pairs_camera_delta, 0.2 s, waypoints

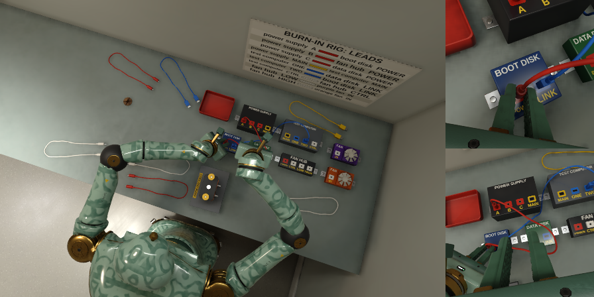R 115 -13 1019, 17 -34 92, 95 31 -6, 21. L 8 -25 1241, 46 -18 87, 59 80 -15, 12. Base. Camera 1272, 1 -19 -98

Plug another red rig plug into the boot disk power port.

R: position x=+0 y=+0 z=+0 | L: position x=-1 y=+2 z=+8 rotation rx=-0.1 ry=+0.0 rz=+0.1 grip=-12 | base forward=+0 left=+0 turn_left=+0.0
